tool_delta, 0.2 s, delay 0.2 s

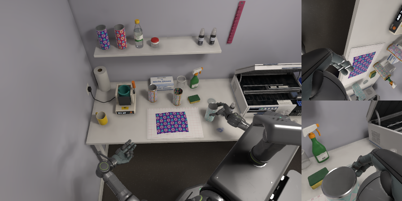R 461 1311 927, -57 71 41, 59 0 81, 94, tips 18 -1 148, 28 111 150, 8 111 150, -12 48 79, -26 46 71. L -167 1210 596, 69 -24 68, -10 -97 -24, 101, tips 18 4 148, 28 -115 149, 7 -115 149, -12 -48 79, -25 -47 71. Camera 1446, -3 79 62, 100 3 0

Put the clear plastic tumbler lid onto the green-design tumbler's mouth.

R514514420503492494500t500500500i500500500m500500500r500500500l500500500 L499501499t500500500i500500500m500500500r500500500l500500499
